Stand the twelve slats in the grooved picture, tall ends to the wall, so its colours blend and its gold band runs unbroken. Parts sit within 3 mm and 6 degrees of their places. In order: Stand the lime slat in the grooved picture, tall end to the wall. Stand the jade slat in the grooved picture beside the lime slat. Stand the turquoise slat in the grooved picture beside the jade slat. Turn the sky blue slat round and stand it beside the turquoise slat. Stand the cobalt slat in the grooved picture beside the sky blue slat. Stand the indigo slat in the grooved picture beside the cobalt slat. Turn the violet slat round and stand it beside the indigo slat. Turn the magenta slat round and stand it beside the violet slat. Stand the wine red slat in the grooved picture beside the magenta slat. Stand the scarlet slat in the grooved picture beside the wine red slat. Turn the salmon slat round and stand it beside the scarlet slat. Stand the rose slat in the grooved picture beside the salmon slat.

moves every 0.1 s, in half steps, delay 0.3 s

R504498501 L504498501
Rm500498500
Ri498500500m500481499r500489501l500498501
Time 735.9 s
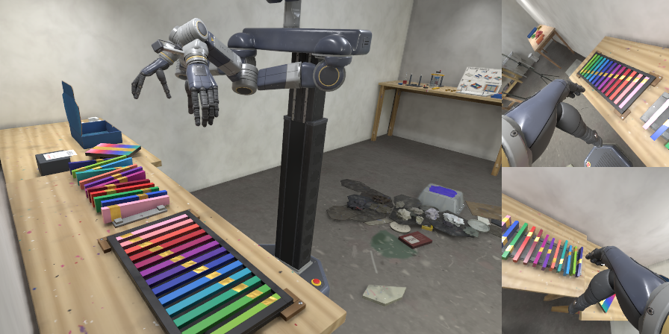C523 R406559553498600494408496460096t515488623i521606624m504606625r487607622l472604602e422542637 L459557471495600503463496593096t515512623i521394624m504394625r487393622l472396602e492542552

Ri496500500m500456485r500458494l502476507 L503500499
Ri495500500m502445462r502437467l506446496
Rm502458456r503449447l507439468
Ri498500500m502482469r502476456l505461455
R503498499r501496479l501489465
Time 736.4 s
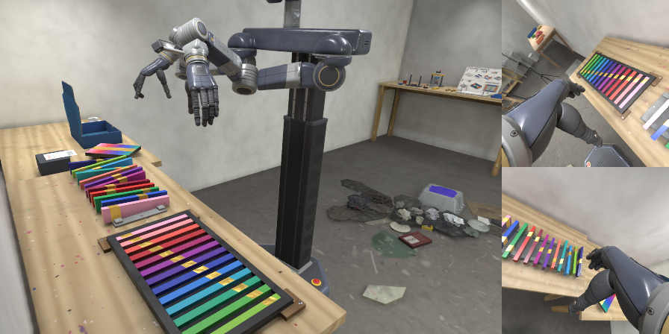C523 R406559553498600494408496460086t515488623i518605624m504573618r487578620l473590608e422542637 L459557471495600503463496593096t515512623i521394624m504394625r487393622l472396602e492542552

Rm500499494l500501483
Rm500500495r500500498
Rr500501496l501500497 B503502499
B510507497
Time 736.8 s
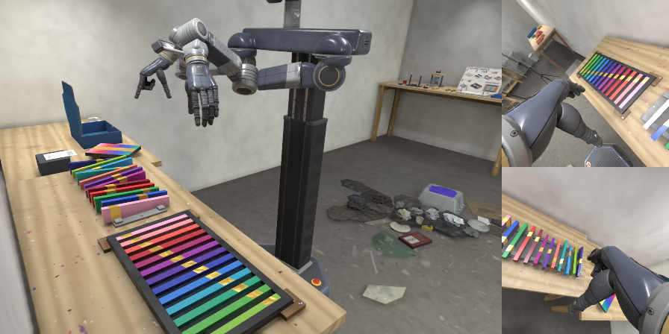C523 R406559553498600494408496460072t515488623i516605624m506544579r490539570l478539564e422542637 L459558471495600503463496593096t515512623i521394624m504394625r487393622l472396602e492542551

Rr500500498 B520513493
Rr500500499 B530519490
B538525488
B545529486
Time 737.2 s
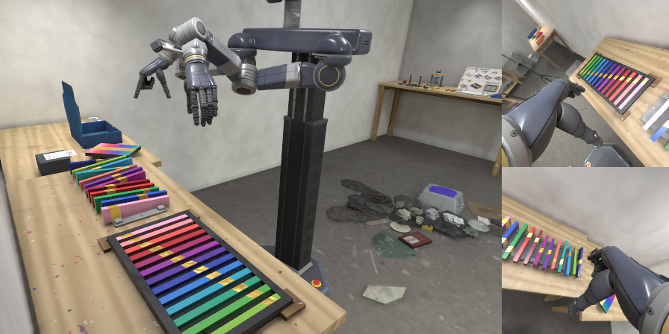C523 R405559551498600494408496461072t515488623i516605624m506544574r490540567l479539560e422542635 L458557470495600502464496593096t515512623i521394624m504394625r487393622l472396602e492542549

B549532484
B552533482
B552533482
B551532483
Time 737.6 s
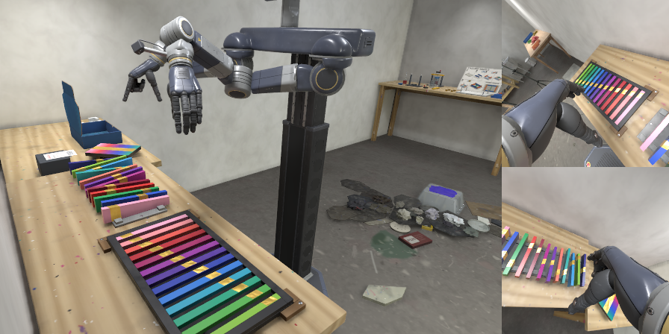C523 R400559534498600495407496464072t515488623i516605624m506544574r490540566l479539560e420542620 L450558450495600503467496594096t515512623i521394624m504394625r487393622l472396602e487542532

B547530485
B541527486
B534523488
B526517491
